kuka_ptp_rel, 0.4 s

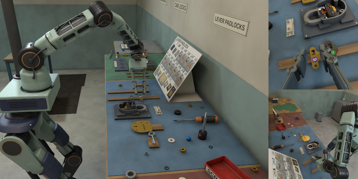R joints -9 57 32 83 -61 88 -29, 535 82 48, 1 -71 -71, -100 -1 0, 32. Torso joints 362. Base. Camera 362 -1042 590, 11 90 -43, 99 -12 1

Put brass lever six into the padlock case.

PTP_REL {A1 -0.45, A2 1.68, A3 -0.72, A4 -0.72, A5 -0.21, A6 -0.70, A7 0.89}
